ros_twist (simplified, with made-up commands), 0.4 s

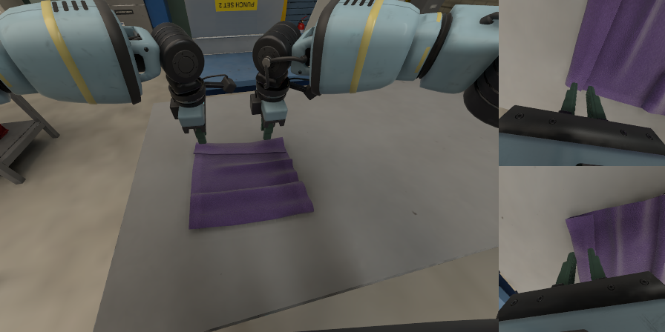R 629 -71 76, 19 1 -98, -98 -10 -19, 23. L 616 103 78, 20 2 -98, -98 -8 -20, 18. Base. Head -3 48. Camera 230 -4 379, 67 -3 -74, -5 -100 0

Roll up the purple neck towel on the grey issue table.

right_twist: {linear: {x: 0.037, y: -0.013, z: -0.029}, angular: {x: -0.03, y: 0.31, z: 0.00}}
right_gripper: {position: 0.035}
left_twist: {linear: {x: 0.049, y: -0.008, z: -0.028}, angular: {x: -0.01, y: 0.31, z: 0.00}}
left_gripper: {position: 0.032}
cmd_vel: {linear: {x: 0.000, y: 0.000}, angular: {z: 0.000}}
head: {pan: 0.00, tilt: 0.00}
